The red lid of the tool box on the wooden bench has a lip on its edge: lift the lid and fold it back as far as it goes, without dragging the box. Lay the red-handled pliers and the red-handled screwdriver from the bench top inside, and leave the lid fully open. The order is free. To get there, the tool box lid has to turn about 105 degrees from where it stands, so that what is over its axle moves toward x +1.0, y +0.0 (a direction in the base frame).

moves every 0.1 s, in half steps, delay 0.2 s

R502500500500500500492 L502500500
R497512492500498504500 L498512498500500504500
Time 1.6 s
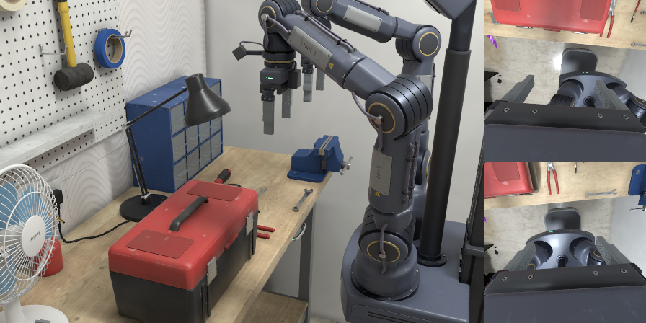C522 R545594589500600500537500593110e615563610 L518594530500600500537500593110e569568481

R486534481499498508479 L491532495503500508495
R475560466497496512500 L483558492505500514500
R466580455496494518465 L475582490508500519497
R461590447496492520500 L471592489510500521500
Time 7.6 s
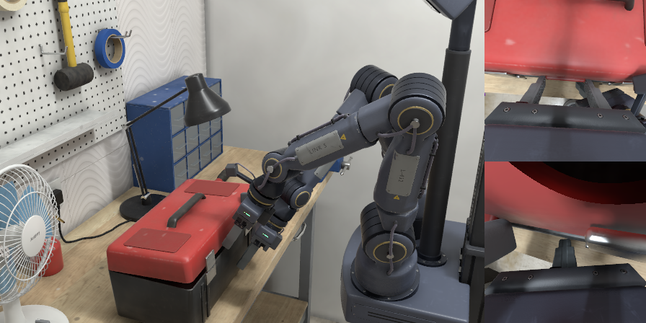C522 R496688534444581482506526596000e578582564 L493661524453586519537500593070e577568480

R533494505500500500510 L502468504498502498500
R549484526502496500506 L497446506498502498500
R551476555504494498508 L491434507498500498500
R552472580504492496500 L479418512498500498500
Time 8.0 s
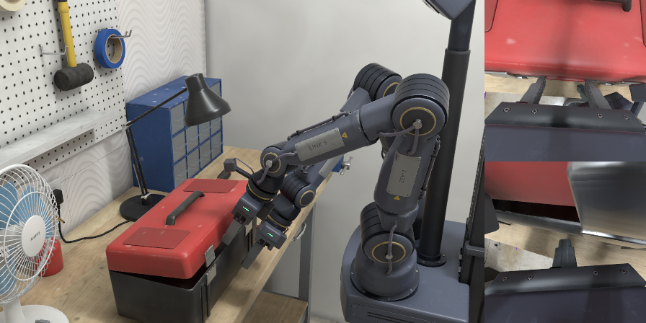C522 R502687537444581482505525597000e582579565 L492655524455588518537500593070e579568479

R553472589506490495509 L469410515498500498500
R553472591506488495500 L460408520500502496500
R553472593506490495508 L450410523500502496500
R551472596508490495500 L440414528498502496500
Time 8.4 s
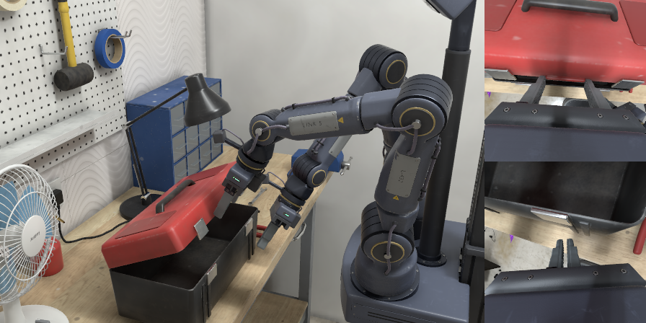C522 R512681554448583481498522598011e587570583 L486637527458589516537500593070e577568479

R545474596507488493504 L433422530
R525482594509482491500 L425432533500500498500
R503490594513476489503 L419440536498500496500
R481494592517472488500 L413450538498500496500
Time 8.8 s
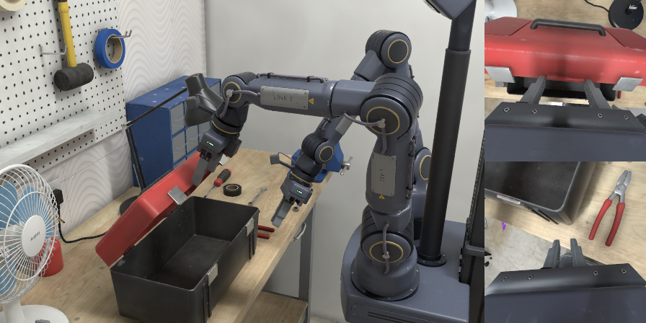C522 R521676574454587480490517598018e594566606 L472621532462591515537500593070e561568483

R470498591517470486504 L411460540500500496500
R464500592517470486500 L411472538500500496500
R464502590517470486504 L415482538500500498500
R464500590517470486500 L421490536500500500500
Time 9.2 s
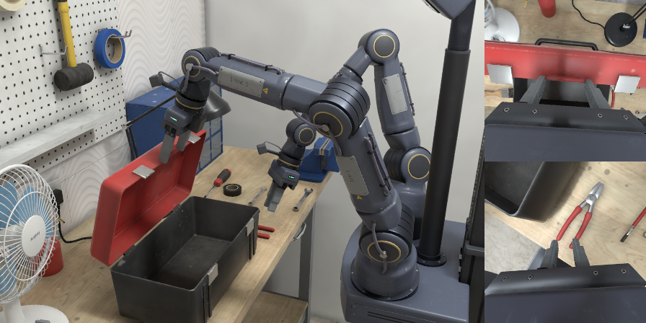C522 R515676594466593482470507595025e590569622 L453613540466593514537500593070e539574493

R464500590517470486503 L429496533500500500500
R465500594517470486500 L438500528
R464502592517470486504 L450504523500500502518
R464500592519468486500 L461506518
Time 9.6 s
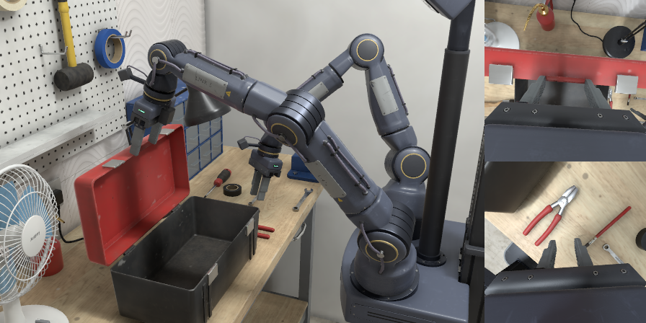C522 R505676615481598489448500585036e583574629 L436613547468594513537500593070e523583506

R466500586517470488500 L473504515
R481500554509484493500 L487502509
R494498521504494498500
hold
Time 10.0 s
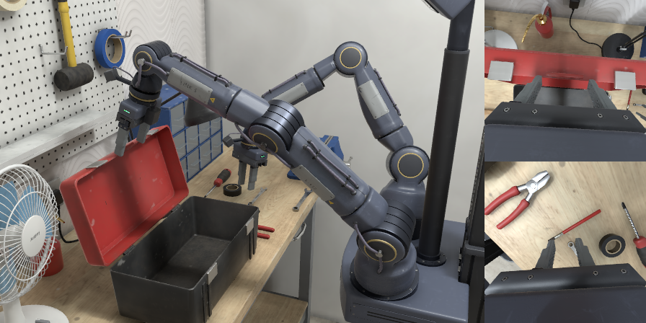C522 R499677629490599495434497575036e575580633 L431614549467594513537500593088e517589513

hold
hold
R502500500
hold
hold
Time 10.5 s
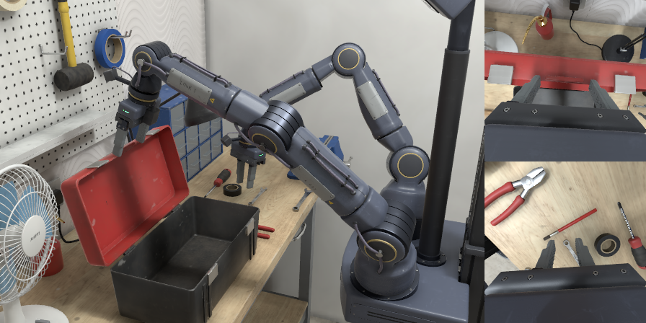C522 R499676630490599495434497575036e575580633 L431614549467593513537500593088e517589513

hold
hold
R502498498 L504498498
hold
L504498498
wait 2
R485498538508488495503 L524486494
R469500575513476489507 L546476494500500500497
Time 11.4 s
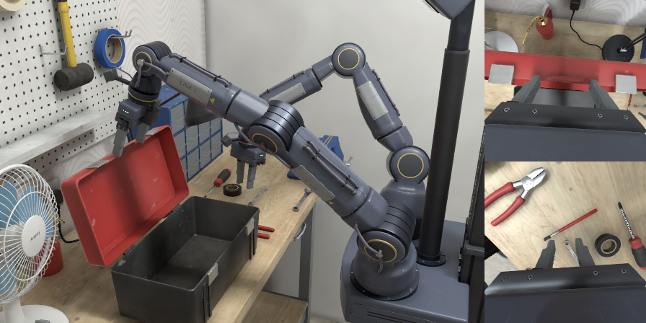C522 R499676629490599495434497575036e575580633 L431614549467593513537500593088e517589513

R463500594517470486500 L571494509
R462500592517468486511 L585530530500500496500
R462498592517468486500 L594550539499500494497e550466459
R463498594517470486503 L590554544499502494494
